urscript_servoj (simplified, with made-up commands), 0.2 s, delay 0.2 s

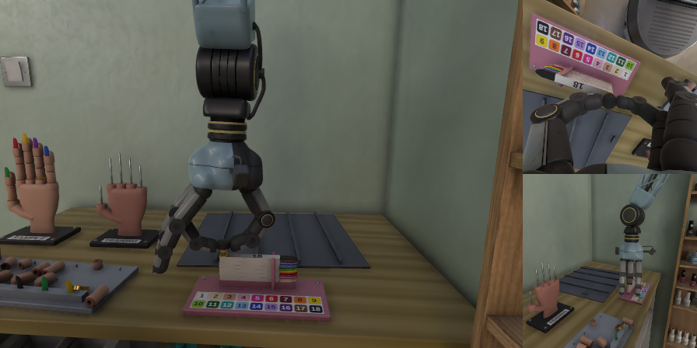R joints 83 42 32 124 -45 29 -112, 349 -423 73, -1 5 -100, -9 99 6, 18, tips 0 -23 157, 30 95 176, 0 18 159, -30 95 176. Torso joints 541. Base. Camera -134 -397 284, 97 -18 -18, -18 -98 0
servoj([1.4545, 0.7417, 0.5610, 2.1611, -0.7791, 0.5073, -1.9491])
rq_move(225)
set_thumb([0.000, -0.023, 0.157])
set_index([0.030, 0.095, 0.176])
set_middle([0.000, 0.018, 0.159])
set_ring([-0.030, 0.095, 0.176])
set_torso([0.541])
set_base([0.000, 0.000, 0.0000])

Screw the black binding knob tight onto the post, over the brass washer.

servoj([1.3142, 0.6827, 0.3658, 2.1784, -0.4982, 0.3748, -1.3261])
rq_move(249)
set_thumb([0.000, -0.017, 0.155])
set_index([0.030, 0.096, 0.176])
set_middle([0.000, 0.009, 0.155])
set_base([0.000, 0.000, -0.0003])
